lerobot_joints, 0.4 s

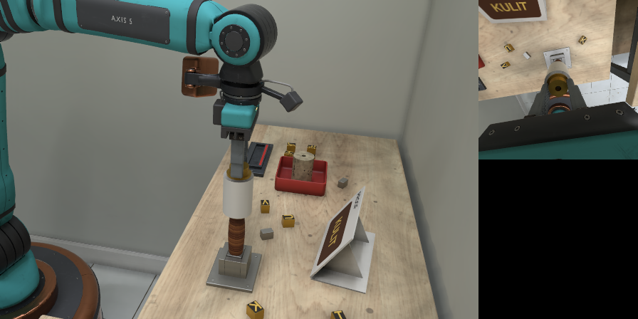R joints 30 7 86 0 87 169, 635 -335 238, -1 0 -100, -32 -95 0, 33. Camera 510 -1026 614, 16 87 -46, 99 -16 3
{"j1.pos": 30.2, "j2.pos": 6.5, "j3.pos": 86.2, "j4.pos": -0.2, "j5.pos": 87.4, "j6.pos": 168.6, "grip.pos": 30}

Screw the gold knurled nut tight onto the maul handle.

{"j1.pos": 30.2, "j2.pos": 6.4, "j3.pos": 86.3, "j4.pos": -0.1, "j5.pos": 87.1, "j6.pos": 135.9, "grip.pos": 44}
